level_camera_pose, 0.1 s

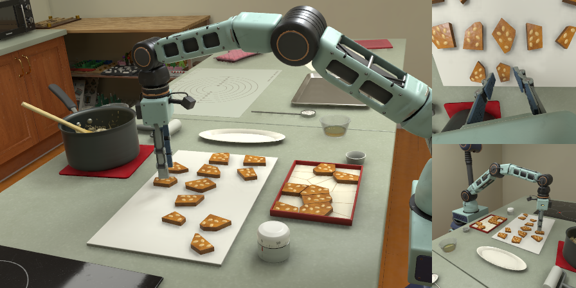R -167 511 1085, 0 100 0, -7 0 -100, 51. Base. Camera 574, -3 39 92, 100 8 0
R458628521500600500493500400051 B500500500

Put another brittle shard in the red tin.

R458633521500600500493500400051
